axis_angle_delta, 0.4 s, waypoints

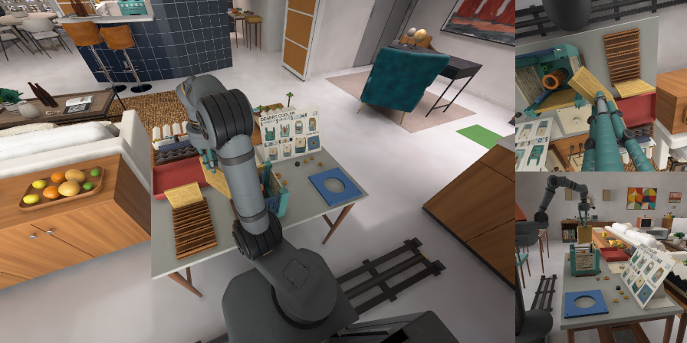R 549 115 341, 1 1 -100, -50 86 0, 20. Base. Camera 13 139 874, 62 -25 -74, -37 -93 0

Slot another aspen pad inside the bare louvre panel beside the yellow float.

position: -2.8 -7.8 5.4; rotation: -0.01 0.02 -1.00 29.0; gripper: 1.6
base: 0.0 0.0 0.0
